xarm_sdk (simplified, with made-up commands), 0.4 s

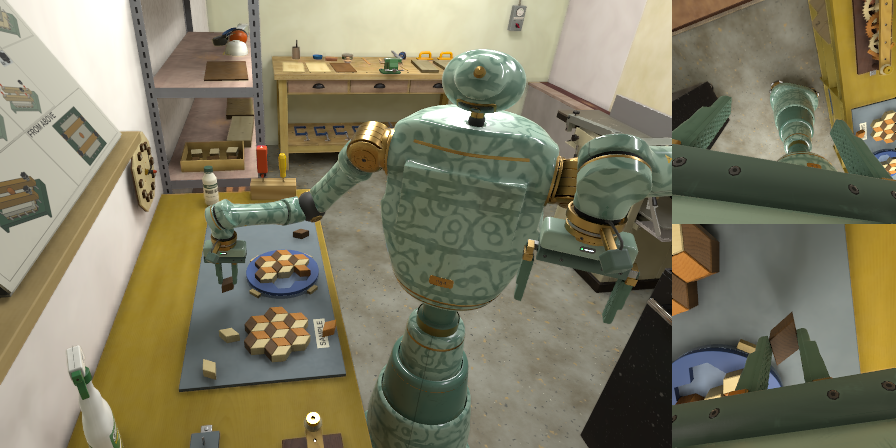R 223 -580 104, 1 -1 -100, 42 -91 2, 29. L 481 200 502, 0 0 -100, 0 -100 0, 110. Base. Camera 1087 69 935, -80 -30 -52, -37 93 4
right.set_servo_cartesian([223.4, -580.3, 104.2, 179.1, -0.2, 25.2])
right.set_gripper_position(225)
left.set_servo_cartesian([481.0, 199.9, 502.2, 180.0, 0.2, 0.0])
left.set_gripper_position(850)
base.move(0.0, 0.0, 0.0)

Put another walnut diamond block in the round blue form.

right.set_servo_cartesian([142.8, -517.8, 101.6, 179.5, 0.0, 48.4])
right.set_gripper_position(164)
left.set_servo_cartesian([480.9, 200.0, 502.5, 180.0, 0.1, 0.0])
base.move(0.1, 0.0, 0.0)
